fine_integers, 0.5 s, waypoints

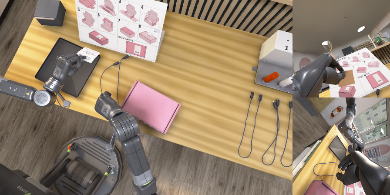R 454 -110 1025, 36 13 -92, -6 99 11, 13, tips 15 33 124, 21 61 125, 4 61 125, -13 61 122, -28 64 109. L 567 89 1044, 84 -18 -51, -53 -13 -84, 0, tips 15 -42 124, 17 -53 125, 7 -45 63, -10 -43 56, -22 -42 51. Base. Camera 395 -325 1823, 19 12 -97, 49 -87 -1
45400,-11036,102475,-514,27598,1720,1298,1483,3314,12399,2094,6119,12529,408,6107,12501,-1250,6139,12166,-2761,6359,10938,56717,8920,104415,-16868,16334,-11304,0,1544,-4195,12366,1717,-5254,12498,651,-4487,6295,-1041,-4280,5575,-2199,-4189,5055,0,0,0

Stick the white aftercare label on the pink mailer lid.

45387,-11160,102433,-511,27592,1747,1295,1475,3343,12400,2123,6064,12522,410,6101,12504,-1251,6223,12167,-2768,6352,10940,53194,-5294,103357,-16650,16588,-11473,0,1622,-4969,12061,1814,-4262,12061,649,-4435,6318,-1012,-4226,5611,-2123,-4106,5120,-3,-9,1
